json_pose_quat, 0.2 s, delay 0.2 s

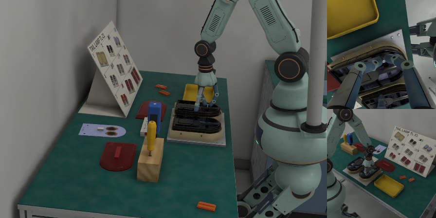R 286 -123 70, -11 0 -99, -64 76 7, 76, tips 0 -6 146, 17 9 149, -97 56 127. Base. Camera 321 1789 871, 7 -91 -40, -99 -10 6
{"arm": {"position": [0.286, -0.123, 0.070], "rotation": [0.052, 0.344, -0.937, -0.018], "gripper": 0.076, "thumb": [0.000, -0.006, 0.146], "index": [0.017, 0.009, 0.149], "middle": [-0.097, 0.056, 0.127]}, "base": [0.000, 0.000, 0.000]}

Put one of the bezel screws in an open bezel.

{"arm": {"position": [0.286, -0.121, 0.067], "rotation": [0.049, 0.344, -0.937, -0.018], "gripper": 0.075, "thumb": [0.000, -0.005, 0.145], "index": [0.015, 0.008, 0.148], "middle": [-0.098, 0.056, 0.126]}}
